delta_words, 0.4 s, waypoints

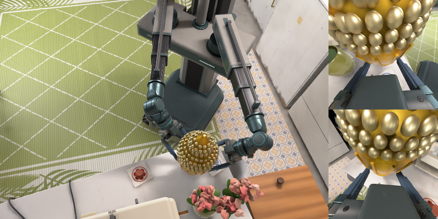R 101 1070 423, 54 66 -53, -70 -1 -72, 80. L 204 1071 387, -75 66 -6, -8 -1 100, 80. Camera 1170, 1 86 51, 100 -2 0

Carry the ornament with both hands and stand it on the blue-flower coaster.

R right 83 up 4 away 11 ccw 3 tipright 1 L right 59 up 5 away 15 cw 2 tipleft 1
